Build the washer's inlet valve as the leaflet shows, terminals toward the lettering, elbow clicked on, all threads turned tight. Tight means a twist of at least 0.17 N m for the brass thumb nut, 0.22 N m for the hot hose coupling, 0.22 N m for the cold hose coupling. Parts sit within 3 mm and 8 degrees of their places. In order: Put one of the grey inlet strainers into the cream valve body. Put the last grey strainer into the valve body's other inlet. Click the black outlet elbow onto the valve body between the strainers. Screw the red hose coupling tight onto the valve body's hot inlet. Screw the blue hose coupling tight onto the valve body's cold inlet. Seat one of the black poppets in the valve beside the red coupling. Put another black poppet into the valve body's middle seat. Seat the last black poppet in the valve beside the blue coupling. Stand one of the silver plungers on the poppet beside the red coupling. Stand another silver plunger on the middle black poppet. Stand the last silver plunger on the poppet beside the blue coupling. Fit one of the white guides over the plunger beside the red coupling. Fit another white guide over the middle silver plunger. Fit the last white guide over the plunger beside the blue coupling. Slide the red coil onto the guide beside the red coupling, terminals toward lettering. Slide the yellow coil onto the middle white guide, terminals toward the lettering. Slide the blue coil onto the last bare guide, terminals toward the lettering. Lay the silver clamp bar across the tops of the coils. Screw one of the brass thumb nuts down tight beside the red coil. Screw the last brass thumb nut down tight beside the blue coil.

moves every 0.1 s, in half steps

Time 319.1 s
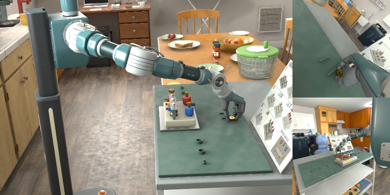C521 R582673640501600501589499545018t515528625i524560626m506562626r490540566l478539559e489595597

Rt501509498i499495498m500496498r500500498l501500499
Rt502516495i499493497m500494496r500500497l501500497
R496490501t502517495m500493497
R496480501t502518495i498491497m500492497r500500497l501500497
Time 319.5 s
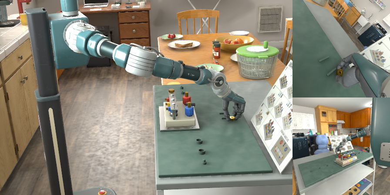C521 R582672640501600501589499545016t515530624i524560625m507562625r490540563l479539557e489595597

R494458502500498500500t501517495m499491497r500500497l501501497
R492436501500494500500t501516495
R485418499500480500500r500500497l500500498
R473410497500462500500l500500498
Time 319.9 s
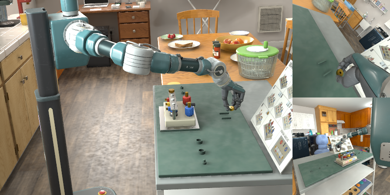C521 R580659639501600501584499554016t515530624i523560625m506562625r490540560l479540554e487592594

R460412495500446500500r500501497l500500498
R454416496500434500500
R451434494501428502500e492488495
R450458492501426502500r499501499l500501499e501492502
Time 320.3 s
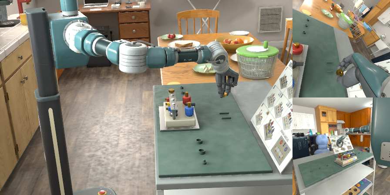C521 R571643638501600501551499586016t515530624i523560625m506562625r490541557l479540552e483589590

R449478493501426502500e509498507
R449492493501426502500
R449498493500426500500r500501499l500501499
R449500495500426500500
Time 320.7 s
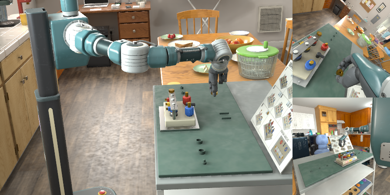C521 R561642636502600501500499600016t515530624i523560625m506562625r490542556l478541551e484589591

R449500495499426503500
R449500493499426503500
R449500493499426503500
R449500493498426501500e514496514
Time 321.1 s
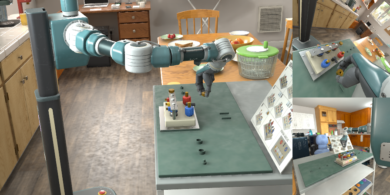C521 R550642634501600501450500586016t515530624i523560625m506562625r490542556l478542551e487590594

R449500493498426501500e513494512
R449500493499426503500e510500511
R449502493499426503500e507504508
R450502492499426503500e503496503
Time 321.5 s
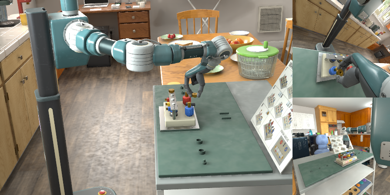C521 R540642633501600501413501549016t515530624i523560625m506562625r490542556l478542551e488589595

R449500493498426501500
R449498493498428501500
R449498493500428500500e493486492
R450500492499428503500
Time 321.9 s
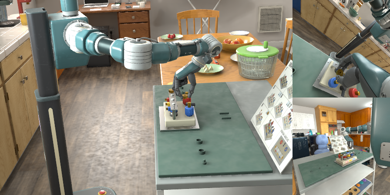C521 R530642631501600501400501498016t515530624i523560625m506562625r490542556l478542551e487588594

R451500494498428501500
R451500494500430500500
R457500494500440500500
R469504496499456503500e489478493
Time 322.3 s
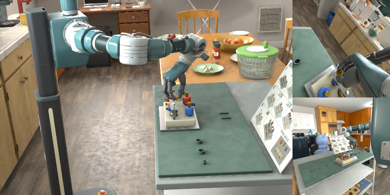C521 R521643629501600501412502453016t515530624i523560625m506562625r490542556l478542551e484582591

R480510499499474503500
R492514501500488500500
R496514499t500516495r500501500
hold
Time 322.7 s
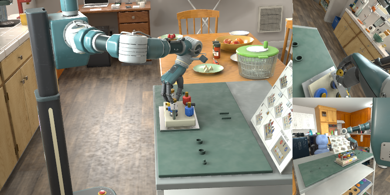C521 R520645629501600501416501446016t515530624i523560625m506562625r490542556l478542551e483581591

R496500501
hold
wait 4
R500500500
R501504497
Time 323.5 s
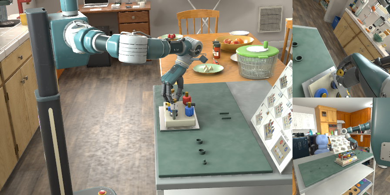C521 R520646629501600501416501446016t514530624i523560625m506562625r490543556l478542551e483581591

R501508497
R498510501
R497510503
R496510501
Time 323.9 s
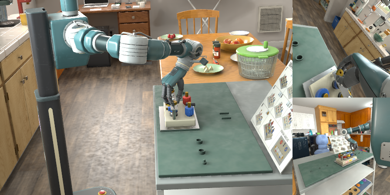C521 R520648629500600501416501446016t514530624i523560625m506562625r490543556l478542551e484582591

R498510501
R498510501
R498508501
R498506501
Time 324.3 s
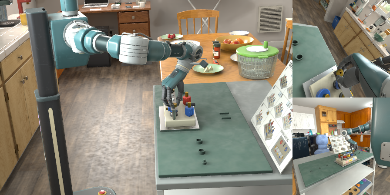C521 R520650628500600501416501446016t514530624i523560625m506562625r490543556l478542551e484582591

hold
R499500503
hold
hold
R498500501500544500500t503520494i499490497m500489495
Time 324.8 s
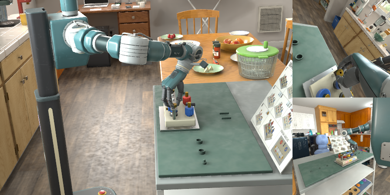C521 R520650629500600501415501448016t514530624i523560625m506562625r490543556l478542551e484582591

R496500501500588500500t503521493m500488495
R496500501500610500500i498489496
R496500501500612500500m500488494e463504475
R496500501500612500500
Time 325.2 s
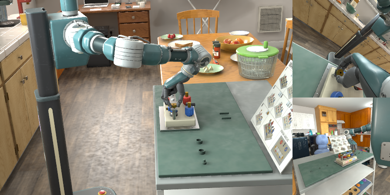C521 R520650629500600501402500522015t514530624i524559625m507562625r490543556l478542551e479584588

R496498501499612498500
R496498501499614498500
R496500501502614499500
R496500501502612499500
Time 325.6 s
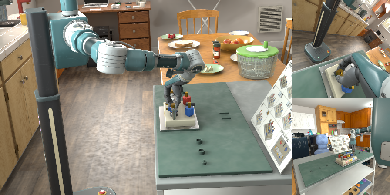C521 R520650629500600500448500586015t514530624i524559625m507562625r490543556l478542551e466586579

R497498503502612499500t504522492e402514465
R497498503500612500500
R497500503500612500500e400518477
R497500503499608498500
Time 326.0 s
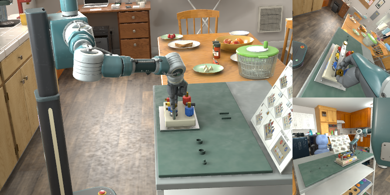C521 R520650629500600500525500597015t514530624i524559625m507562625r490543556l478542551e446588573

R497498503501604497500
R497500503501594497500
R497500503500582500500
R497500503500576500500
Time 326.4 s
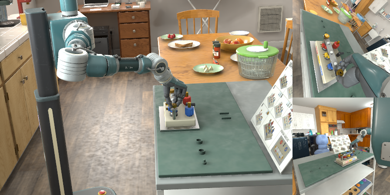C521 R520650629500600500578500563015t514530624i524559625m507562625r490543556l478542551e434587571

R497500503500574500500
R497500503500574500500
R498500505500574500500
R498500505500584500500
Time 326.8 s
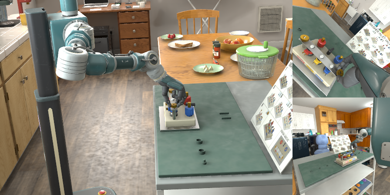C521 R520651629500600501599500514015t514531624i524559625m507562625r490543556l478542551e433586571

R498500505498598501500e554540508
R499498503498608501500t505521493
R499498503498614501500
R499500503498614501500
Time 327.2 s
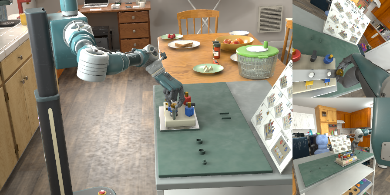C521 R520651629500600502581501442015t514531624i524559625m507563625r490543556l478542551e450589574

R499498503498612501500
R501498502496612501500
R500498500496612501500
R498498501498612501500e578484550
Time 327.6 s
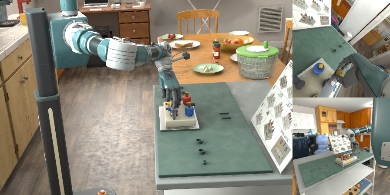C521 R520651629501600501515501401015t514530624i524559625m507562625r490543556l478542551e474584584

R498498501499610503500t506522493
R498498501499580503500
hold
R499498503500508500500
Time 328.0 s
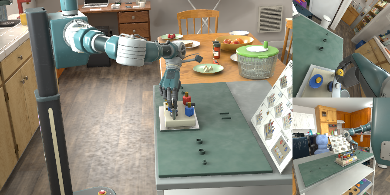C521 R520651629500600501470501405015t515531624i524560625m507562625r490543556l478542551e482583589

R499498503500502500500
hold
Rt504519494i498490497m499489496
Rt502509498i499496499m499495499
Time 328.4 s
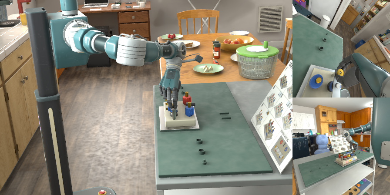C521 R520651629500600501469501405016t515531624i524560626m507562625r490543556l478542551e482583590

Rt500499500i500500499m501500500
Rt500499500i500501500m500501500
R499498503500498500500t500498500i500501500m500501500
R499498503500468500500t500498500i500502500m500502499
R499498503500424500500t500496500i500503500m500503499
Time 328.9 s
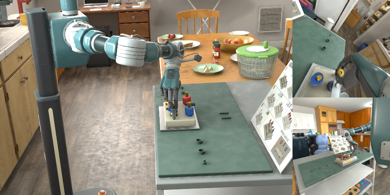C521 R521651629500600501485501401022t515528624i524563626m507566625r490543556l478542551e481583589

R496498501500396500500t500495500i500509499m500506499r500499502l500499503
R494496502500388500500i500507500m499506500r500498506
R495496504499388498500t500498500i500504500m499503500r500499504l501498506
R495498504501388497500m500500501r500499503l500499503e385522446
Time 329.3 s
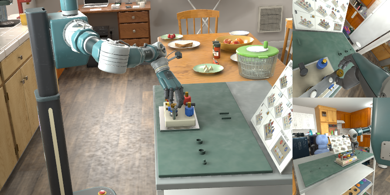C521 R520650629500600501560501420032t515524624i524570625m506571625r490541561l479540555e467585580

R495498504502388499500m500498500r500500502e366530453
R494498502500388500500l500500502
R497498503501392497500m500499500r500500502
R496498501501400497500r500500502
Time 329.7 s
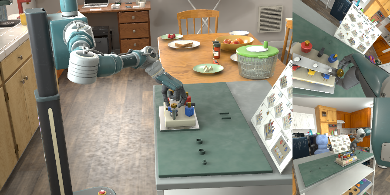C521 R520650630499600500599501486031t515523624i524570625m506570625r490541563l478539558e442590572

R496498499502408499500r500500502l501500502e423500492
R497500499502416499500r500500502
R500498500504420499500e471494498
R498500501502424499500r500499501
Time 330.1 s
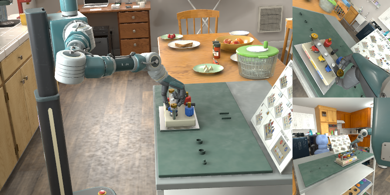C521 R520650630500600500589500546031t515523624i524570625m506570625r490541565l479539559e432589571

R500498500502424499500
R500498500502424499500e522502501
R500498500502418499500
R498500501500406500500
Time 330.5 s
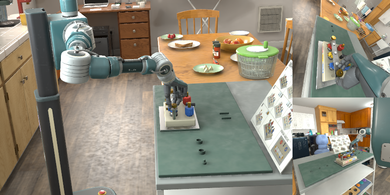C521 R520650629500600500550499586031t515523624i524570625m506570625r490540566l479539559e436589572

R498500501500398500500
R498498501500392500500
R498498501500388500500
R498498501500386500500
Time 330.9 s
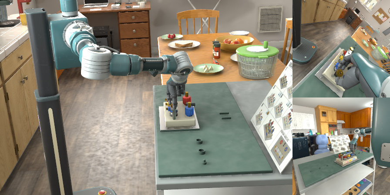C521 R520650629501600501475500597031t515523624i524570625m506570625r490540566l479539559e453588575

R500500500500388500500
R499500498498388501500e595484540
R497500499498386501500
R497500499496386501500
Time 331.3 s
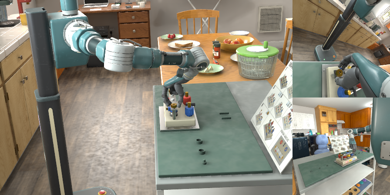C521 R520650629501600502413500548031t515523624i524570625m506570625r490540566l479539559e471585582

R498500501496388501500
R500498500497388499500
R500500500497386499500
R500500500497386499500
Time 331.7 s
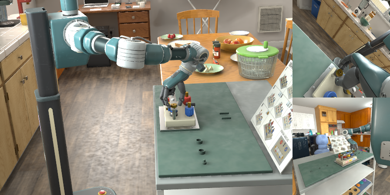C521 R520650629501600502405501470031t515523624i524570625m506570625r490540566l479539559e481585589

R498500501496404499500
R498498501496446499500
R498498501497482499500
hold
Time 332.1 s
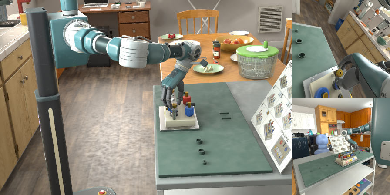C521 R520650629500600501420501440031t515523624i524570625m506570625r490540566l479539559e483585591

R498500501500500500500
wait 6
R498502501t500504500i500496500m500496500
Rt500505500i500495500m500495500
R498502501i500495500m500495500
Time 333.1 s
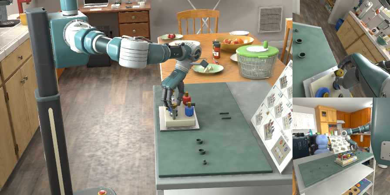C521 R520651628500600501420501440025t515526624i524567625m506567625r490540566l479539559e484585591

Rt500504500i500495500m500495500
Rt500504500i500495500m500495500
Rt500504500i500495500m500500499
Rt500499500i500495500m500501500
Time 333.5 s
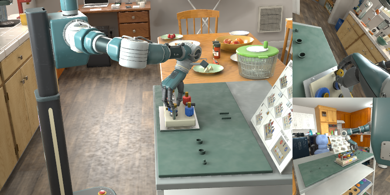C521 R520651628500600501420501440019t515529625i524561626m506564626r490540566l479539559e484585591

R498498501500508500500t500505499i499498499m500496499
R496498501500544500500t501512497i499495498m500492498r500501498l500500498
R496500501499586498500t502518495i498493497m499490497r500500497
R496500501499608498500l501500497
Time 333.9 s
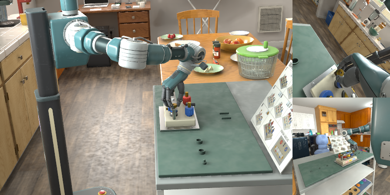C521 R520651628501600501406501467016t515531624i524560625m507563626r490541564l479539558e483586590

R494498502500612500500t502517494i498492497m499490496r500500497
R494498502502612499500t502519494i499490497m500488496r500500497l501500498
R494498502502612499500t501515495i499492497m500490496r500500497l500500498
R497498503500612500500r500500497l500500498
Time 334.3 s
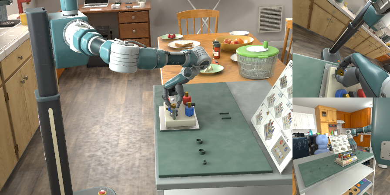C521 R520651628501600501411500546015t515531624i524559625m507563626r490540561l479540555e474587584

R497498503500612500500t501517495l500500498
R497498503499610498500t501516495i499493498r500501497l500501498
R497498503499610498500t501517495l500501498
R499500503501612497500t502519493i498491497m499489495
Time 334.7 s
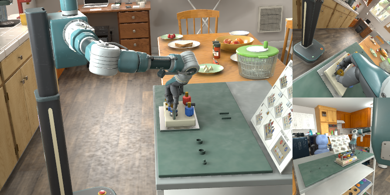C521 R520651629500600500471500596015t515531624i524559625m507563626r491541557l479540552e457585576

R499500503501612497500t502522493i498490497m499488495r499501499l500501499
R499498503500608500500t502523492l500501499
R501500502500604500500t502522492i498490496r499501499e425496487
R501500502499592498500m500487494r500502499
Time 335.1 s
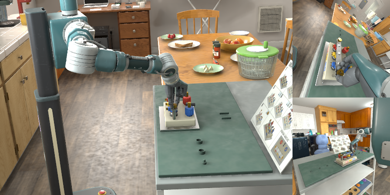C521 R520651629499600500547500588015t515531624i524559625m506563626r490542556l478541551e440582572

R501500502499578498500
R501500502500570500500
R499500503500568500500e482500498
R499500503500568500500t502520493i498491497m498488495e486528497
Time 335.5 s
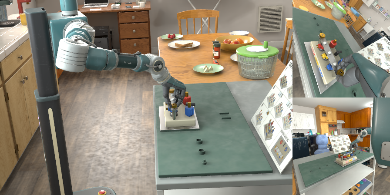C521 R520651629500600501585500552015t515531624i524559625m507563625r490543556l478542551e434580571

R499500503500570500500t502517495i498492498m498489496
R499500503500576500500t502515495i498494498m499490496
R501500502498588501500t502517494i498492497m500489495
R501500502498600501500t502519493i498490496m500487494
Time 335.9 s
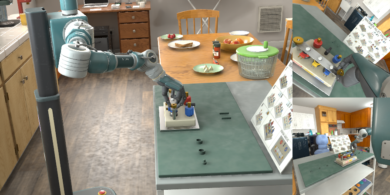C521 R520651630500600501600500500015t515532624i524560625m506563626r490543556l478542551e437584572

R500500500498608501500t502521492i498489496m499486494
R500500500500610500500
R500498500498612501500t502522492
R499498498498614501500
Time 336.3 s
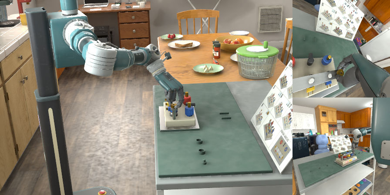C521 R520651629501600502571501429015t515531624i523559625m506562625r490543556l478542551e460585577

R499498498498614501500
R497498499498612501500
R497498497499612503500
R497498499501602502500
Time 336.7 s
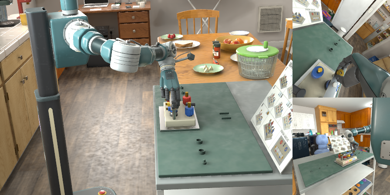C521 R521651629501600501497501400015t515531624i523559625m506562625r490543556l478542551e478587587

R496498499500564500500
R496498501500524500500
Rt501519494i499492498m500489496
Rt501516495i499494498m500491496
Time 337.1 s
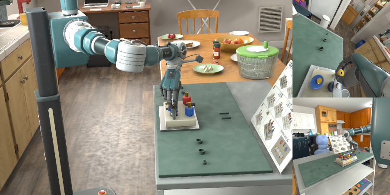C521 R521651629500600501469501405015t515531624i524559625m506562625r490543556l478542551e481588589

Rt500511497i499496499m500493498e499494498
Rt500503499i499499499m500498499
Rt500500499i500501500m499500500
Rt500499500m499501500
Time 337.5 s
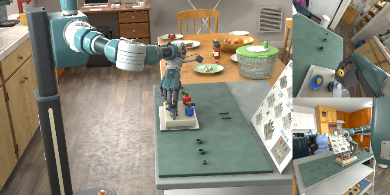C521 R521651629500600501469501405018t515529624i523560625m506563626r490543556l478542551e481587589

R496498501500490500500t500499500i500502500m500502500
R497498503500450500500t500498500i500502500m500502500
R497498503500412500500t500495500i500508500m500506500r500499502l500499501
R497498503499392498500t500495500r500498504l500499503
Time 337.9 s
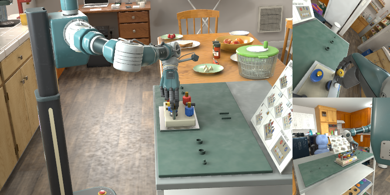C521 R521651629500600501502501400024t515527624i524564625m506566626r490543556l478541551e477587586

R497498503499388498500t500497500i500506500m500503499r500497505l500499503
R497498503500388500500r500499506l501499505
R496496501500388500500l500499503
R494496502502388499500r500500504l500500503
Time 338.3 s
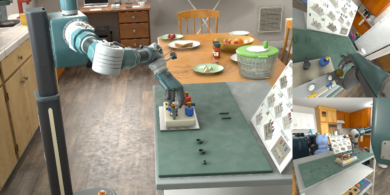C521 R520651629499600500573501432031t515524624i524570625m506569625r490541563l478540556e459585577

R494498502501388497500l500500502
R496498501501390497500r500500502e385488476
R496498501502394499500r500500501l501500501e410472488
R498498501504408499500l501500501
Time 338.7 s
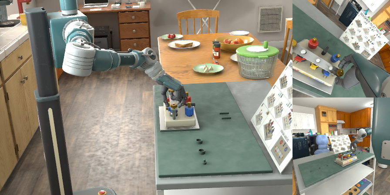C521 R519651629499600500600501505031t515524624i524570625m506569625r490540566l478540558e438582572

R500498500504424499500
R502498499504434499500l500499501
R499498498502436499500
R500498500501436497500e506502500
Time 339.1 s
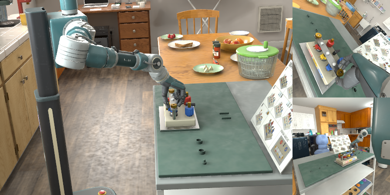C521 R519650629500600500585500553031t515524624i524570625m506569625r490540566l479539559e435576572

R501498502501434497500
R498500501500430500500e526528501
R496500501500416500500
R499498503500402500500e560534506
